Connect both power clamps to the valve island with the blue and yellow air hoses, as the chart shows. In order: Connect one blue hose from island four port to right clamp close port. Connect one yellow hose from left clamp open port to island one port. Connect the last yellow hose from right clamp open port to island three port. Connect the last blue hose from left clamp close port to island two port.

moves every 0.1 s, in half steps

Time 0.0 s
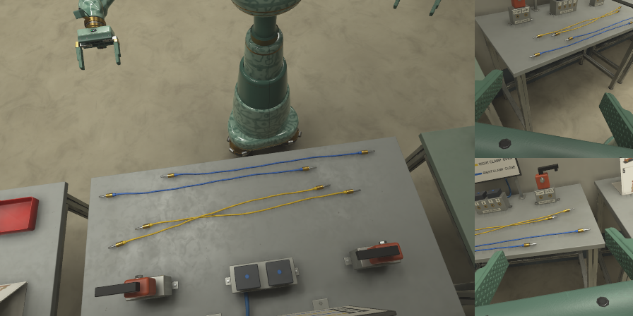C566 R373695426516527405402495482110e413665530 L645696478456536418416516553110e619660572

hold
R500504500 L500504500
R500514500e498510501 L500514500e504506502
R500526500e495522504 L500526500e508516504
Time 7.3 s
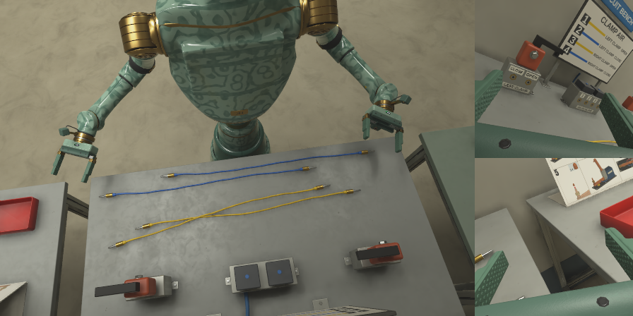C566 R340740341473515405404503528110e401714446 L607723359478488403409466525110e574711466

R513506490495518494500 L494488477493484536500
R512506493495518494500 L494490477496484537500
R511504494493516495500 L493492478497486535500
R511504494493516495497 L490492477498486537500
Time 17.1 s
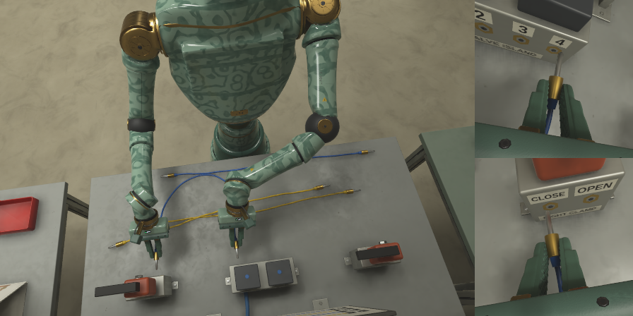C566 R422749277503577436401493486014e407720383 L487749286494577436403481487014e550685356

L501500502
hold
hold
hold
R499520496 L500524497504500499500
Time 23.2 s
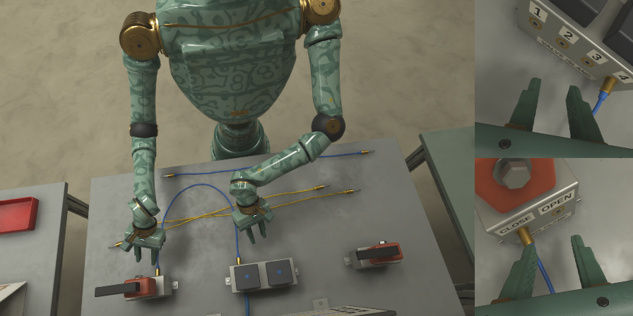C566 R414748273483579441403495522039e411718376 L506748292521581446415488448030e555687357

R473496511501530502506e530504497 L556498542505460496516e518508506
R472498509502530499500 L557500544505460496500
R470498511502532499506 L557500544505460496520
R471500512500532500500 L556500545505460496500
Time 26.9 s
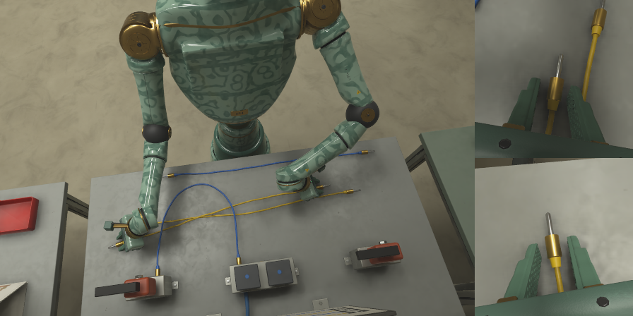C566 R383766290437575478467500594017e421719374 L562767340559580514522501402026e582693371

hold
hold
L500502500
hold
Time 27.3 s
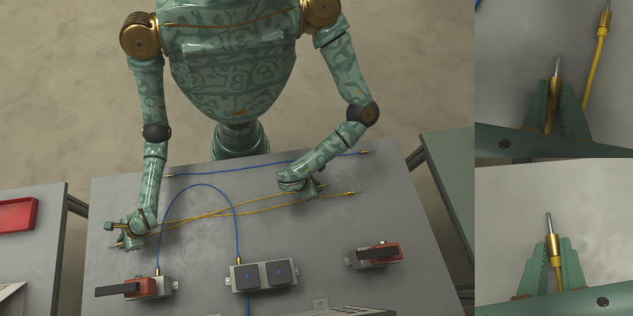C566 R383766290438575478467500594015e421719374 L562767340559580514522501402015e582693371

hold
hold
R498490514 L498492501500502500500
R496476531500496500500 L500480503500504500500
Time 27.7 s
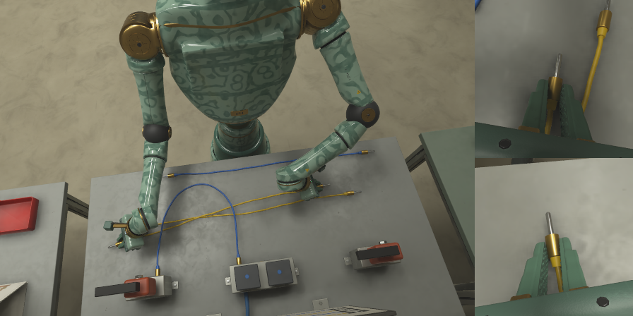C566 R383765291438575478467500594015e422720375 L562766340559580513521501402015e583693371

R498460555500486497500 L501460504500506500500
R500454578502476493500 L498448504500510500500
R503460584504470492500 L498446501500512500500
R508470578505466491500 L499450498503514500500e516476495
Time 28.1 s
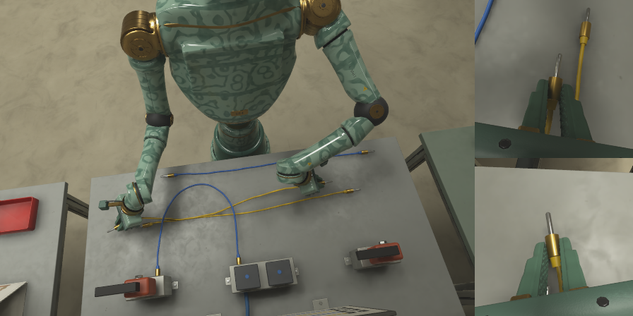C566 R383757305445578469452501588015e420726394 L561756340559580508514500401015e587687370

R512476567507466492500 L499456496503514500500
R515480562507464492500 L499462493503516500500
R518480555508464491500 L501466492501518502500
R521480547508464491500 L501468494501518502500e512474496
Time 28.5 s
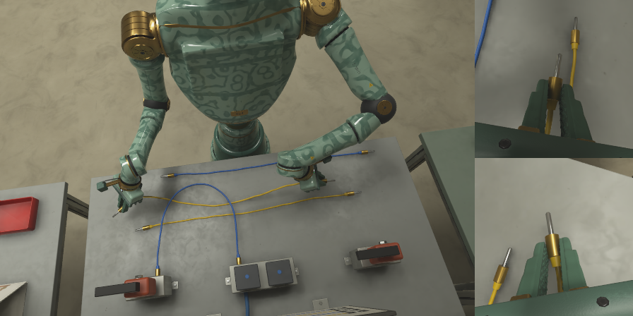C566 R387752319460582460430501572015e415727410 L561748339559581502501502400015e590683369

R525476539508464491500e485494540 L504470492503518500500e511468491
R530472535508464491500e488496530 L503472490503518500500
R535470528509464493500e489498519 L504474489501520502500
R540470522508462494500e491498507 L506474488501522502500
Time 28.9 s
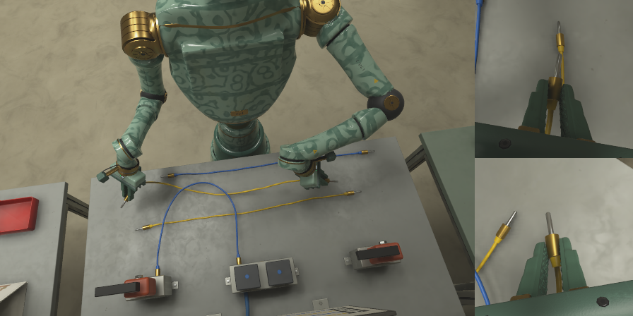C566 R393746326476586456414501551015e412726418 L562742336558581495487503401015e593678369

R545468515508462494500e496500495 L507476487503524500500
R552466508509462495500e501502482 L508478484503526500500
R565464495509462495500e508502465 L511480481503530500500
R577464485506464495500e519506452 L514482479502532499500
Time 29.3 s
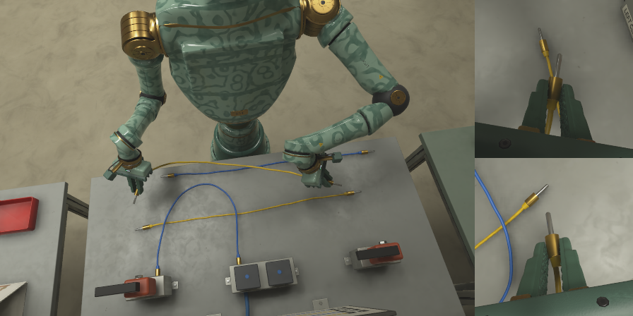C566 R405739328491590457403502524015e412726415 L564737333556582485467505406015e597677372

R590466475505466496500e531508443 L517486476502536499500
R598470469503470498500e542506437 L519490475502536499500
R602472461500474497500e547502440 L519492475499536498500
R602478458496480495500e545498447 L519496475499534498500e524510534
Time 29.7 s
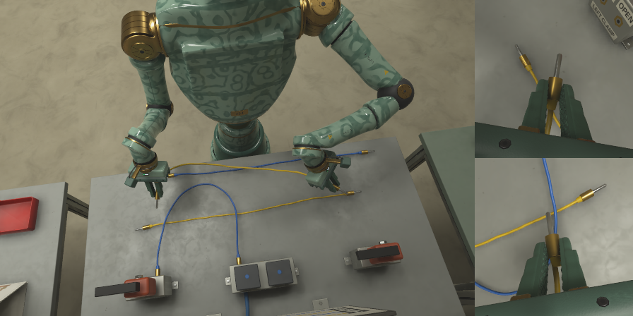C566 R425732322502591458400503502015e420727402 L568735327551581471444506418015e602679378

R602484458495484497500e538496455 L519500475499532498500e523508533
R602488458493488498500e532494460 L519502475499530498500
R604494457492490496500e527494463 L519504475499530498500
R603498460491492495500 L521506476499528498500
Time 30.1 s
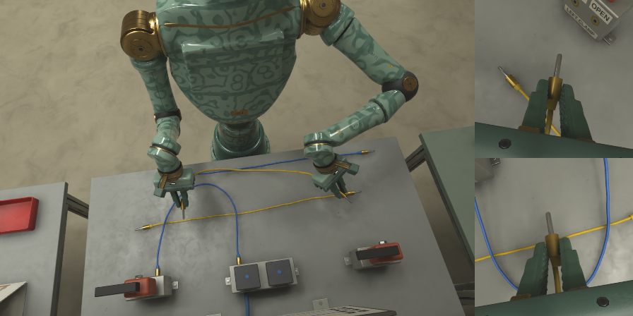C566 R448730312508589454400505492015e428726393 L572735322544581460426507433015e606679384

R604502461491496495500 L521510476499528498500
R603506463489498493500 L520510477497528500500
R604510464488498494500 L520512477497526500500
R604512467488498494500e527488473 L520514477497524500500
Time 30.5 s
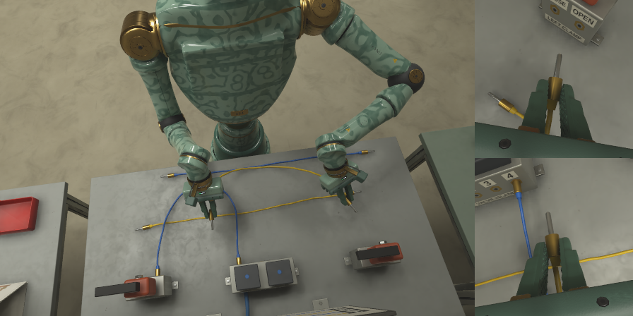C566 R470732304512585449401508489015e433724385 L577737316536579451414507449015e610677389

R603518470488500494500e533488474 L519516475498524501500
R605522471489500493500e533486474 L520518474498524501500
R603526475489500493500 L520518474497524500500
R601528477488500494500 L519520472497524500500
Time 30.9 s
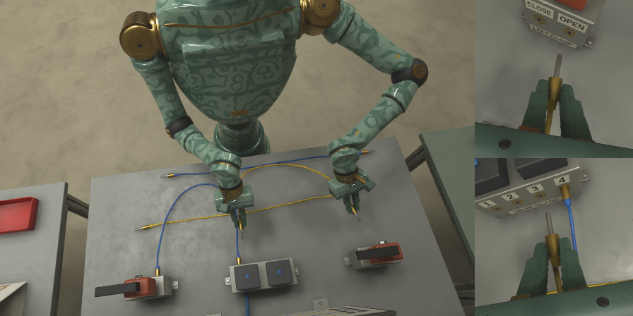C566 R493736297515580443401510489015e441720379 L581741310526579444407506465015e613675392

R601534479488500494500 L518524471497522500500
R598538482489500493500 L519526470500522500500
R586540483492500493500 L517528469500520500500
R569538484493498495500 L514526469498516501500
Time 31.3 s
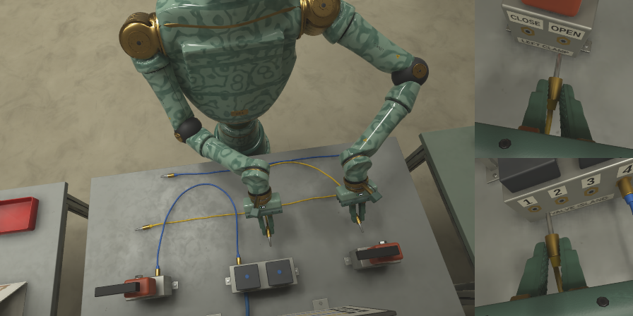C566 R514744293517576437401512488015e450715373 L585747303517578440402507481015e613676392

R545530485 L509524475498512501500
R521522488498498497500 L504518482
R508512494 L501508492500502500500
hold
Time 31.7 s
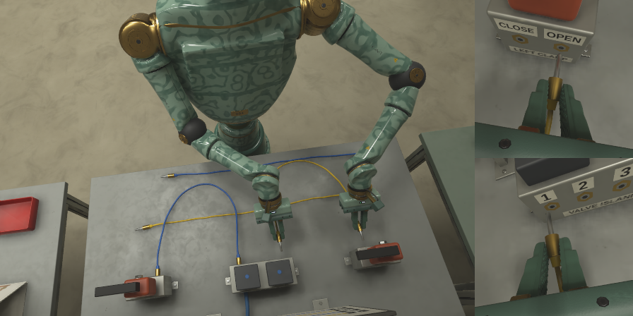C566 R520749290519574435402514487015e453712370 L586751299513578438401506486015e611677390

L498498501
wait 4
R498500501
hold
hold
hold
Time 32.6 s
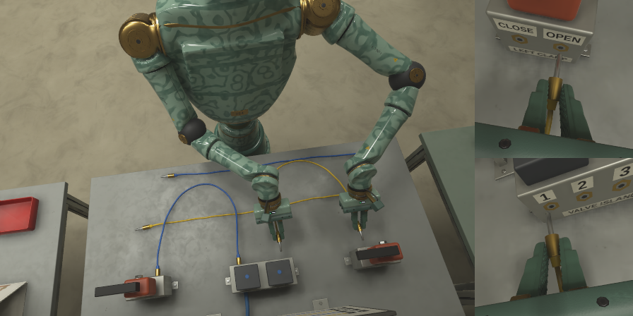C566 R520750290519574435402514487015e453712370 L586751299513578438401506486015e611677390

R501518494 L500516497503500500500
R503536488 L501530489506500501500
R504530482500502500500 L502526483
R504516479 L502514480
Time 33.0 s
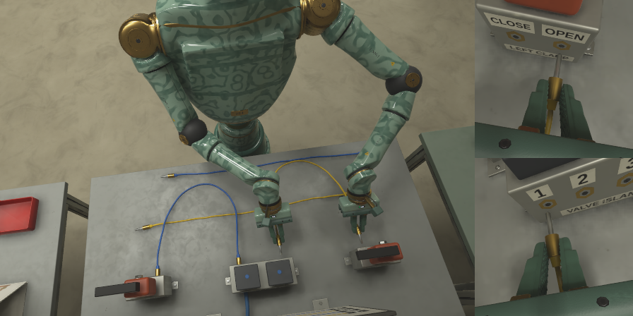C566 R521755288519574435402514487015e454710368 L587756297513579441401506487015e609679387

R501506482 L504504482
R500498484 L502500483
R502498486 L502498486
R503498488 L500498487
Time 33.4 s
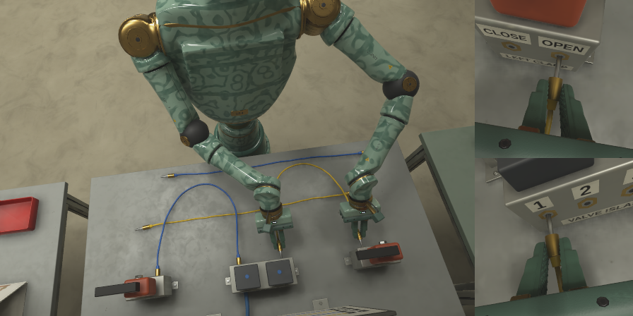C566 R521756284519574435402514488015e456707365 L587756293513579440401506487015e606679384

R502498493
hold
hold
R501500494 L501498494
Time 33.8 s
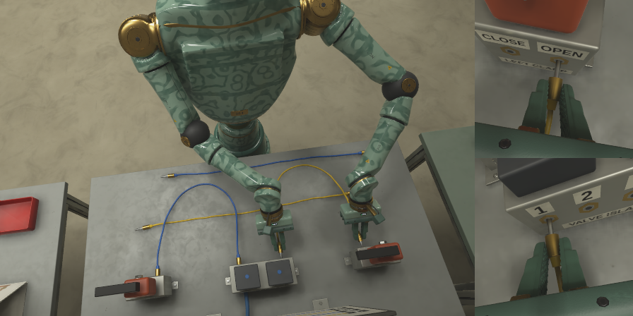C566 R521756283518574435402514488015e456707365 L587756292513579440401506487015e606679383

R500500487 L503498488
R502500483 L503498485
R502500480 L502498480
R501500479 L504500476
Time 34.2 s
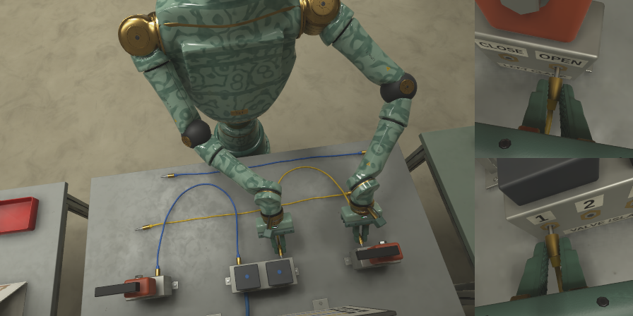C566 R521756280518574436402514488015e458704363 L587756289513580441401506487015e604679381

R501500479500498500500 L504500479
R501500476 L504500476
R502500470 L505500471
R503500465 L506500465
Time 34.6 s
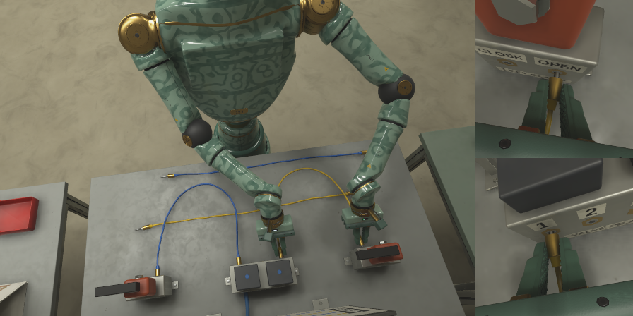C566 R522756278519575437402514487015e459701361 L588756288513580441401506487015e603679380

R502500470 L507500467
R500500477 L504500476
hold
hold
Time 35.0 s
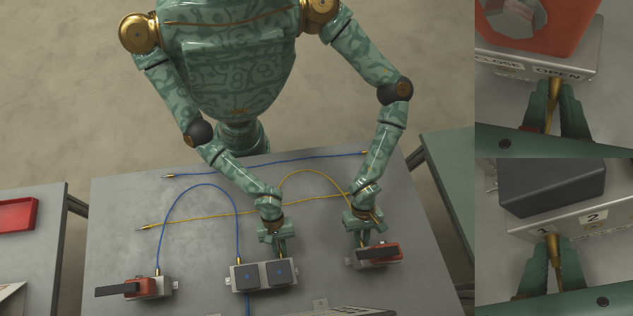C566 R522756277519575437402514487015e460700360 L588756287513580442401506487015e602679378

R499500493 L503500490
R498500504 L501500502
R498500507 L501500504
R497500505
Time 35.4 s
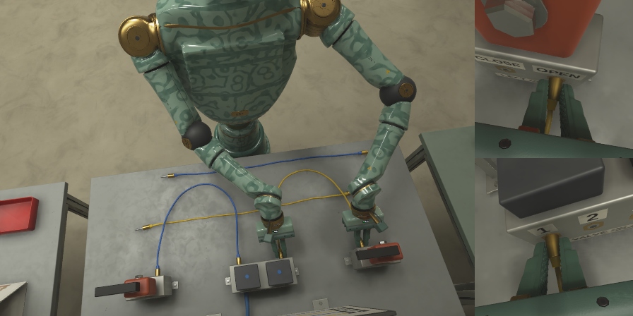C566 R522756277519574436402514487015e458703361 L588756287513579441401506487015e603679380

hold
hold
R498498501500500500500 B500500500
hold
hold
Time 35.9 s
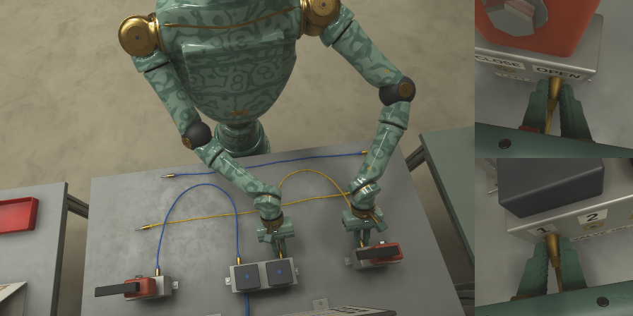C566 R522756277520574436402515487015e458702361 L588756287513579440401506487015e603679380

hold
R498498501500500500516 L498498501500500500516
hold
hold
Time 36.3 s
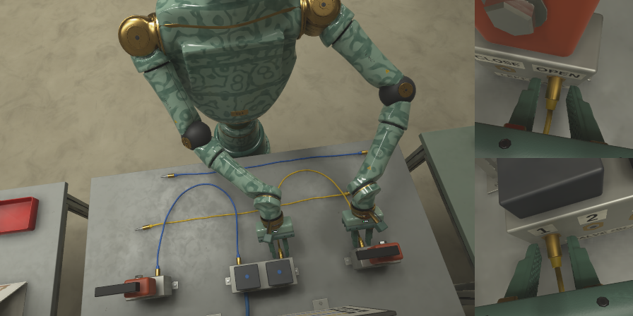C566 R522756277520574436402515487031e458702361 L588756287513579440401506487031e603679380

hold
R497496505500502500500 L501494507500498500500
R485484517501504502500 L499478521500494500500
R464472523501510502500 L496466537500486500500
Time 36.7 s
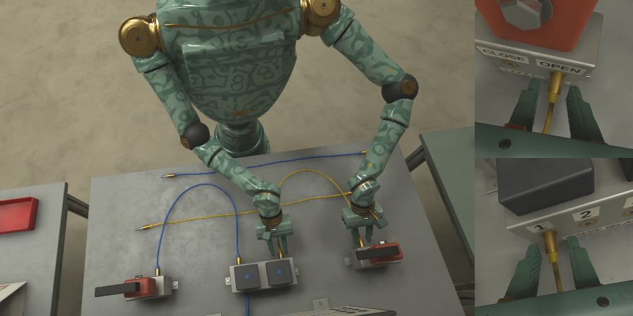C566 R519754280518575436402514489031e457704362 L588753290515579441402506483031e605679381

R434468519504520502500 L496464544500476500500
R413470509505528503500 L499472544498466501500
R404478501507532505500 L500482538497462500500
R402488498508534504505 L502490534497462500506
